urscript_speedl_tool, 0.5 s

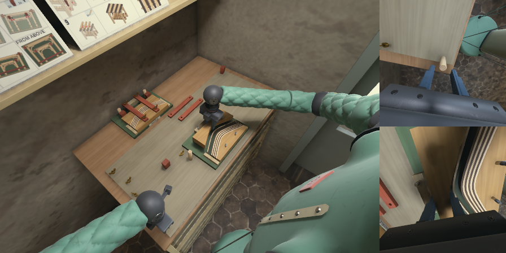R 63 825 627, -4 100 -4, 76 0 -65, 32. L -148 798 158, 0 100 0, 76 0 -65, 38. Base. Camera 914, -4 80 60, 100 5 0

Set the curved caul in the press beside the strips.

speedl(in_tool([0.004, 0.011, 0.045, -0.01, -0.01, 0.00]), a=5) # right
rq_move(204) # right
speedl(in_tool([0.001, 0.001, 0.065, 0.01, 0.01, 0.00]), a=5) # left
rq_move(167) # left
set_base([0.000, 0.000, 0.000])
